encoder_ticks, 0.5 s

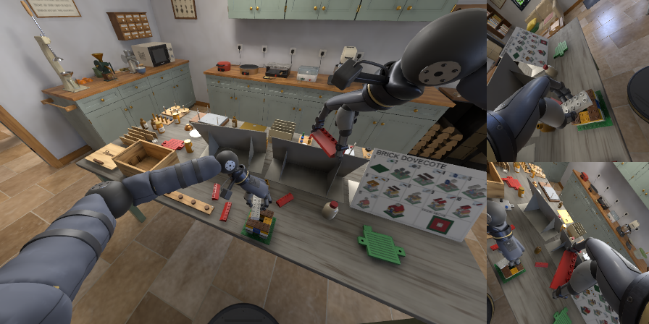R joints 123 60 -90 123 89 -83 56, 459 -204 482, 0 0 -100, 99 14 0, 91, tips 15 -7 124, 23 99 126, 6 98 126, -10 43 55, -22 42 50. L joints 66 21 -80 90 90 -60 -38, 470 -49 173, -1 0 -100, 15 99 0, 25, tips 15 -27 124, 23 -67 125, 6 -67 125, -10 -43 56, -22 -42 51. Torso joints 795. Base. Head 0 43. Camera 133 0 712, 73 0 -68, 0 -100 0
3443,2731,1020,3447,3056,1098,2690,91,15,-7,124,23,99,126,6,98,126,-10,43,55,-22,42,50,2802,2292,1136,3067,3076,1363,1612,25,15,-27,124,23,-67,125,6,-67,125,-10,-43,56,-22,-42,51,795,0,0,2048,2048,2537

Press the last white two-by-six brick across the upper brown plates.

3443,2731,1020,3447,3056,1099,2691,76,16,30,125,21,82,129,7,77,125,-11,42,56,-22,42,51,2760,2192,1110,2898,3132,1340,1368,11,18,-59,112,21,-49,119,5,-52,118,-10,-43,56,-21,-41,51,796,0,0,2048,2049,2537
